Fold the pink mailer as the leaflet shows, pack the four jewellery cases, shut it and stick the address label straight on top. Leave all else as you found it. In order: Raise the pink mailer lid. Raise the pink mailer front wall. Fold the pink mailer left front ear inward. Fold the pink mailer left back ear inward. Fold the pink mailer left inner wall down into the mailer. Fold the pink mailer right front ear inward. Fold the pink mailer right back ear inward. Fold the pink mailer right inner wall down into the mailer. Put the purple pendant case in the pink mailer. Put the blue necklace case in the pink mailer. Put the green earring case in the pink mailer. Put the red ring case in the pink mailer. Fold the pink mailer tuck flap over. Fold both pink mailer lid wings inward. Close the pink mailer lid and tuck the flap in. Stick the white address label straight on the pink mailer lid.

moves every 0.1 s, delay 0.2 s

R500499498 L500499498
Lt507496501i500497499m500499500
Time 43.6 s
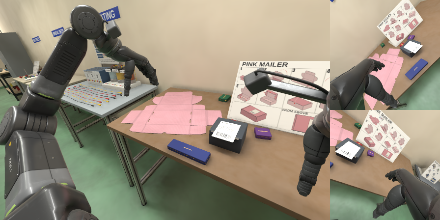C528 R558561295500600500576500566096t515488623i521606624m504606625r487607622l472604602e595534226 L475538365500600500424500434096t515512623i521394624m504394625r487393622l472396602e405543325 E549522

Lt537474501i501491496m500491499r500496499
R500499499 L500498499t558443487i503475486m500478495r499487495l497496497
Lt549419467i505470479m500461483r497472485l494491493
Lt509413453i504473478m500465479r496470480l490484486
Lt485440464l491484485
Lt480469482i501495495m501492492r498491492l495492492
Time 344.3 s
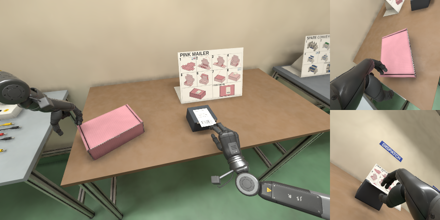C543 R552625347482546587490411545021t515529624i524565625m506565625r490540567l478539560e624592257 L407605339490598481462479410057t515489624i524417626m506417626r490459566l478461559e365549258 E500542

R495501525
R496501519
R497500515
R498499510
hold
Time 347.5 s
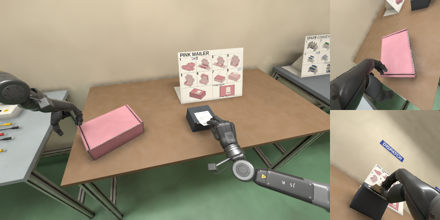C543 R550621355481547586490412546000t515542623i523552625m506553624r490540558l479540552e623591260 L407606339491598481462479410057t515489624i524417626m506417626r490459566l478461559e365549258 E500542

R478462490500497500500
R463469496500495500500r499501499l500501500
R452476501501494500500
R447480504501494500500e476517534
R447481505500494500500e472514537
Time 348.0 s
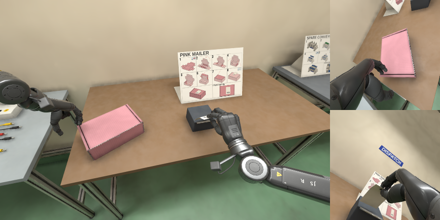C543 R543602348479547586489412546000t515542623i524552625m506553624r490542556l478541551e626586261 L407605339490598481462479410057t515489624i524417626m506417626r490459566l478461559e365549258 E500542

R447481505500494500500e469512538
R448481505500494500500e467511537
R447481504500493500500e465508537
R448483504500493500500e463506534
R446486504500493500500e459505533
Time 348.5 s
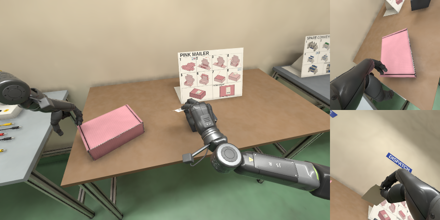C543 R519594350471547583484412544000t515542623i524552625m506553624r490542556l478542551e612593279 L407606339490598481462479410057t515489624i524417626m506417626r490459566l478461559e365550258 E500542

R447493505500494500500e458506529
R447502506500494501500e457508524
R448510507500494501500e457510518
R447514507500493500500e457510515
R448516506500494500500e457510512
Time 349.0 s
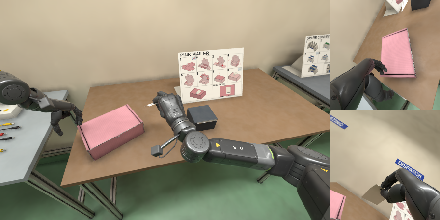C543 R492588353462547580479412542000t515542623i524552625m506553624r490542556l478542551e592596294 L408606339491598481462479410057t515489624i524417626m506417626r490459566l478461559e365549258 E500542

R449517506500494500500e456509510
R448516507501494501500e456508507
R449516507501493500500e456506505
R450516506500493500500e455505503
R451516506500494500500e455503501
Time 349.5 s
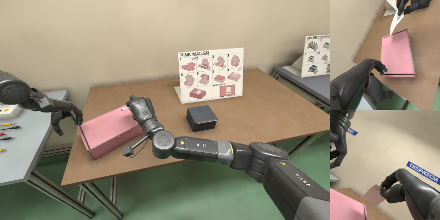C543 R463596357453547575475412540000t515542623i524552625m506553624r490542556l478542551e570601300 L408606339491598481462479410057t515489624i524417626m506417626r490459566l478461559e365549258 E500542

R461513505500496501500e463502500
R479507502500497500500e479501499
R495502500e493501500
Re498500500
hold
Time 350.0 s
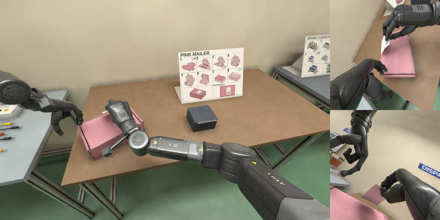C543 R442603360447547570471412537000t515542623i524552625m506553624r490542556l478542551e553602301 L408606339491598481462479410057t515489624i524417626m506417626r490459566l478461559e366549258 E500542

hold
hold
R503511495
R506522491
R508527488e505515489
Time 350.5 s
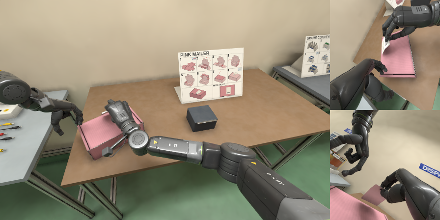C543 R441603360446547570471412537000t515542623i524552625m506553624r490542556l478542551e552602301 L408606339491598481462479410057t515489624i524417626m506417626r490459566l478461559e366549258 E500542

R508522488500500501500e505511491
R508518489
R508515490
R506512492
R505509494t501513495r500501500
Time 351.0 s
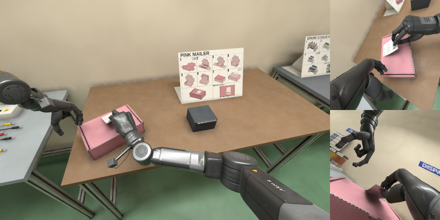C543 R444614356446547570472412537000t515542623i524551625m506553624r490542556l478542551e555608296 L408606339491598481462479410057t515489624i524417626m506417626r490459566l478461559e366549258 E500542

hold
R502501498
hold
hold
hold
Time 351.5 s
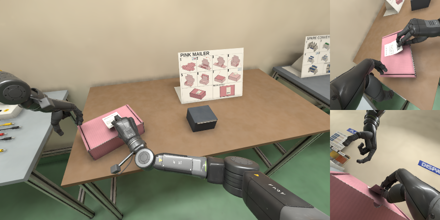C543 R446619353446547570472412537000t515542623i524551625m506553624r490543556l478542551e556611294 L408606339491598481462479410057t515489624i524417626m506417626r490459566l478461559e366549258 E500542

R502499500
L503499502
L514503514
L526507528
L534510537
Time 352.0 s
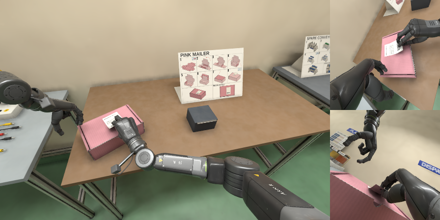C543 R446619353446547570472412537000t515542623i524551625m506553624r490543556l478542551e557611294 L408606340491598481462479410057t515489624i524417626m506417626r490459566l478461559e366549258 E500542

R501499500 L536511539
L535511537
L532511534
L524513524
L515516514
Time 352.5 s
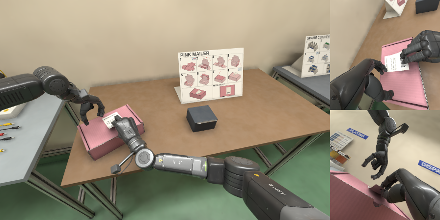C543 R446619353446547570472412537000t515542623i524551625m506553624r490543556l478542551e556611294 L424612357490598481462478410057t515489624i524417626m506417626r490459566l478461559e375547278 E500542

L507517506e507505507
L503515501e503503504
L501510499
L501506499
L501504498
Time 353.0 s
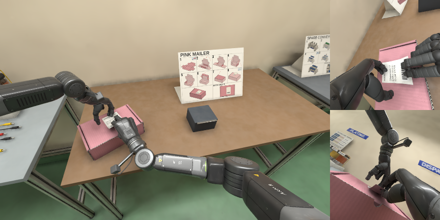C543 R446619353446547570472412537000t515542623i524551625m506553624r490543556l478542551e556611294 L430619363491598481462479410057t515489624i524417626m506417626r490459566l478461559e382549287 E500542

L501504497m501499500
R500501501 L503503493
R499502502 L506503489
R499502502 L510503486m500499500
R499501502 L511503484
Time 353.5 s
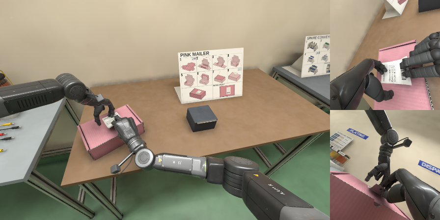C543 R446619353446547570472412537000t515542623i524552625m506553624r490543556l478542551e556611294 L430620363491598483462480409057t515489624i523418625m506418625r490459566l478461559e382550287 E500542

L511503484
L510503485
L507503490i501500500
Rt501512495i497491496
hold
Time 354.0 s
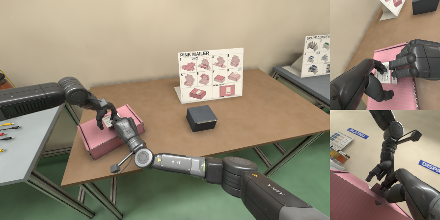C543 R445620354446547570472412537000t515542623i524552625m506553624r490543556l478542551e555611294 L435620357491598483462481409057t515489624i523417625m506417625r490459566l478461559e380549286 E500542

Li502500500
hold
Rt501506498i499496498m500497498
Rt500501500i501500500m500500501 Li501499500
R500498500t500499500i500501500m500501500
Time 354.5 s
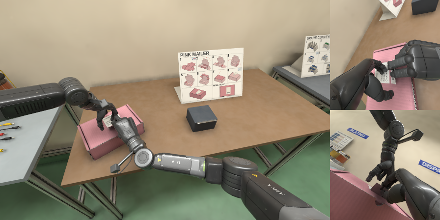C543 R445620354446547570472412537000t515541623i524552625m506553624r490543556l478542551e555611294 L435620357491598483463481409057t515489624i524418625m506417625r490459566l478461559e380549285 E500542

Rt500498500i500501500m500502500
Rt500497500i499502500m500502499 Li500499501
Rt500497500i500503500m500503500
Rt500491501i500508500m500506500r500499502l501498502 Lm501499501
Rt500489501r500498506l500499503 Li500498500
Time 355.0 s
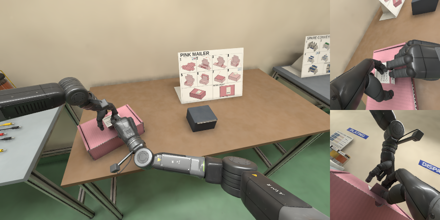C543 R445620354446547570472412537000t515540623i524554625m506556624r490543556l478542551e555611294 L435620357491598483462480409057t515489624i524418625m506417625r490459566l478461559e380549285 E500542

Rt500489501r500499505l500498506
Rt501490502m500502501l500500504 L500503497
R500500501t501491502r500500502l500500502
R500499502r500500502l500500502 Li500498500
R499498502r500500502 Lm500501500
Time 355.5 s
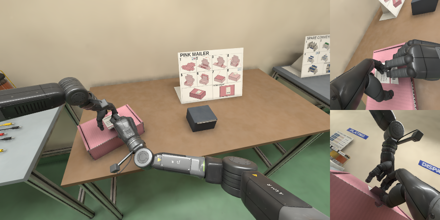C543 R445619354446547570472412537015t515531623i524562625m506561625r490541562l478540556e555611294 L435620357491598483462481409057t515489624i524417626m507417625r490459566l478461559e380549286 E500542

R499498502r500500502
R499497502t500497501l501500501
R499497502t500498501
R500497501t500499501r500499501
Rt500501500l500499501
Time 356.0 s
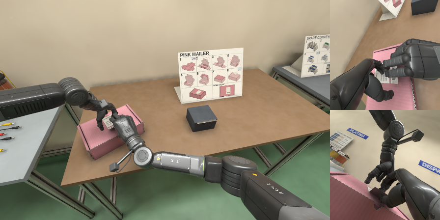C543 R444618355446547570471412537020t515526625i524562625m506562626r490541565l478540559e554610295 L435620356491598483462481409057t515489624i524417625m507417625r490459566l478461559e380549285 E500542

R503498498t500505499r500499501
R504499496t500506499 Lm499500500
R505499495
R504499494
R504499494
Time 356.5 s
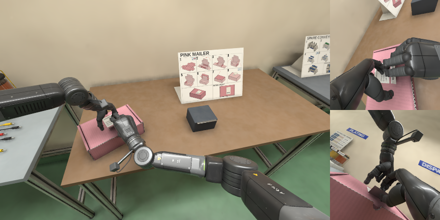C543 R445618355446547570472412537017t515529625i524562625m506562626r490540566l478539560e555610295 L435620356491598483462481410057t515489624i524417625m506417625r490459566l478461559e380549285 E500542

Re502498502
hold
Li501499500m501500500
hold
hold
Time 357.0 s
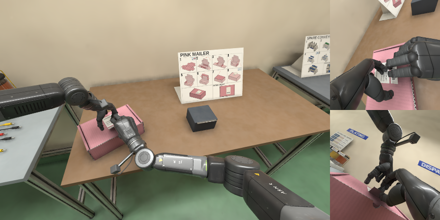C543 R446618353446547570472412537015t515531624i524562625m506562626r490540566l478539560e557610295 L435620356491598483462481410057t515489624i523417625m506417625r490459566l478461559e380549285 E500542

Lm500499500
hold
R502498499
hold
Lm500499501
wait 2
R506497493t500494500i500506500m500506500 L501502498
R511495487t500489500i500511500m500511500 Li500499501
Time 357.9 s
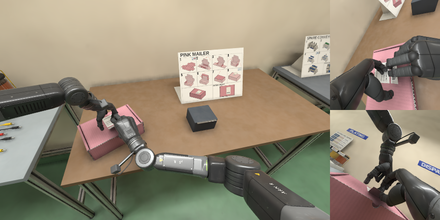C543 R446618353446547570472412537015t515531624i524562625m506562626r490540566l478539560e557610295 L435620356491598483462481409057t515489624i524417625m506417625r490459566l478461559e380549285 E500542

R519493485t500484500i500516500m500516500 L502502497
R525490489t500487500i500513500m500513500 L503502495
R533486498e532493501 L506503492i500498500m500498500
R539483506e537487503 L509503487
R543481511e540484502 L512503482
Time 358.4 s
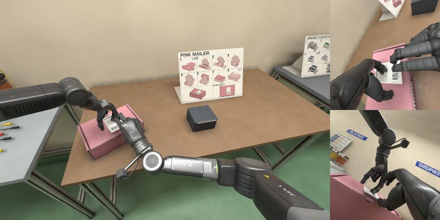C543 R454615348446547570472412537048t515515624i524579625m506579626r490540566l478539560e564611293 L436620356491598483462481409057t515489624i523417626m506417626r490459566l478461559e380549285 E500542

R545480514e541483500 L514503479i501499500
R545480514e540481498 L516503477
R546480515e540480496 L517503479i501500500
R546480515e539480494 L520503491i501501500m500501500
R542482514e535481492 L520503505i501501500
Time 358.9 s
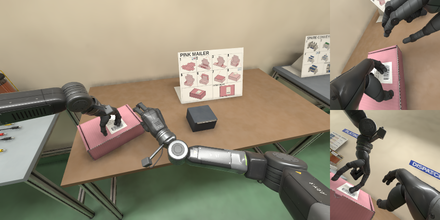C543 R475606354446547570472412537052t515513624i524580625m506580626r490540566l478539560e583604294 L442621348491598483462481409058t515489624i523416626m506416625r490459566l478461559e379549284 E500542

R529488509 L510502515
L495501520m501499500
R502499500 L484501523i501496500m501498500
L480501523
L479501523i500495500e503501504
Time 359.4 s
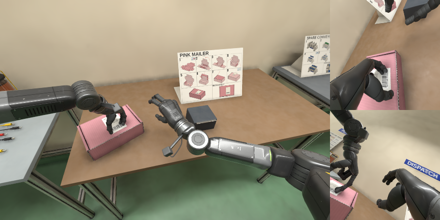C543 R489601359446547570472412537052t515513624i524580625m506580626r490540566l478539560e596596291 L445621353491598482462480410055t515489624i524420625m507418625r490459566l478461559e382549289 E500542

L480501523e505500506
L480501523m499498501
L481501520i499496500
L478502506i499496500
L476502491
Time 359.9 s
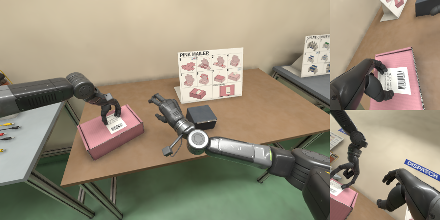C543 R489600359446547570472412537052t515513624i524580625m506580626r490540566l478539560e597596291 L437620364491598482462480410056t515489624i525418625m507417625r490459566l478461559e385549291 E500542

L474503481
L476503477i499501500
L490503475i499502500
L505503474i499503500m500501500
L516503474i500504501e497496493
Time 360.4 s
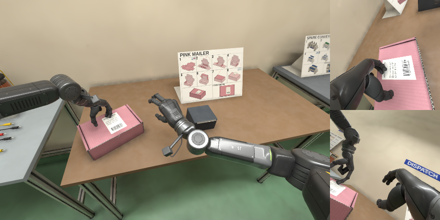C543 R489600359446547570472412537052t515513624i524580625m506580626r490540566l478539560e597596291 L426620360491598483462481410060t515489624i524413625m506416626r490459566l478461559e379550284 E500542

L519503474i500504501
L519503473
L519503473i501502500
L518503474
L516503476
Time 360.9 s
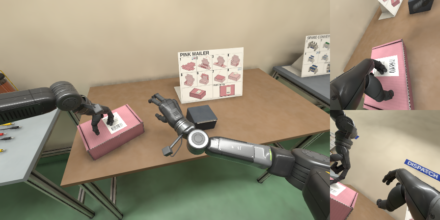C543 R489600359446547570472412537052t515513624i524580625m506580626r490540566l478539560e597596291 L432620350491598483462481409057t515489624i523417626m506417625r490459566l478461559e376549280 E500542

L511502483i501500500m501500500
hold
Li501499500
hold
Li501498500
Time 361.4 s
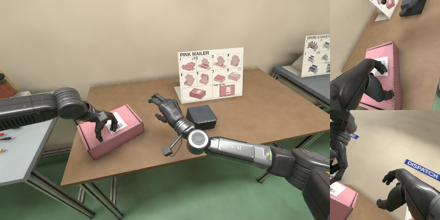C543 R489600359446547570472412537052t515513624i524580625m506580626r490540566l478539560e597596291 L438621342491598482462480409056t515489624i524419625m507417625r490459566l478461559e375549279 E500542

L500494497
L499480496
L493467489i500499500
L484465477m499500500e484491471
L474470465i499500500e478496457
L467475458
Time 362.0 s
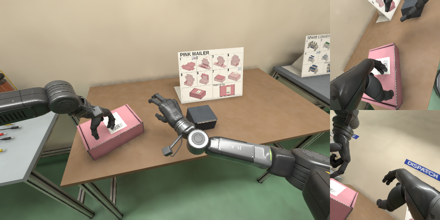C543 R489600358446547570472412537052t515513624i524580625m506580626r490540566l478539560e597596290 L436613339491598482462479410057t515489624i524417625m507417625r490459566l478461559e374548276 E500542

R500500499 L465479455
L465479455
L465480456
L465480456
L473484464
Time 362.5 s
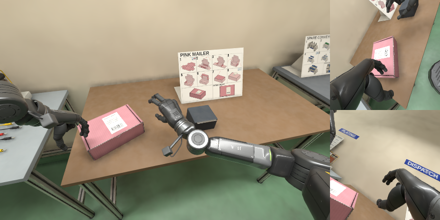C543 R489600359446547570472412537052t515513624i524580625m506580626r490540566l478539560e597596291 L420601319491598482462480410057t515489624i524417625m506417625r490459566l478461559e363551251 E500542

L486491480
hold
hold
hold
hold
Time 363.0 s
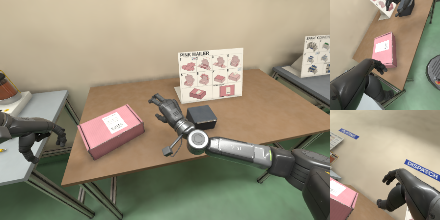C543 R489600359446547570472412537052t515513624i524580625m506580626r490540566l478539560e597596291 L411596308491598482462480410057t515489624i524417625m506417625r490459566l478461559e361558233 E500542

hold
hold
hold
hold
hold
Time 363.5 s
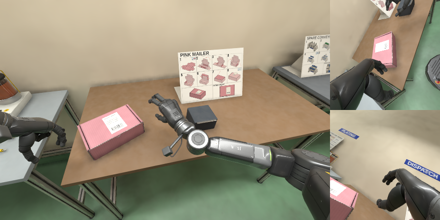C543 R489600359446547570472412537052t515513624i524580625m506580626r490540566l478539560e597596291 L411597308491598481462479410057t515489624i524417625m506417625r490459566l478461559e361558233 E500542

hold
hold
hold
hold
hold
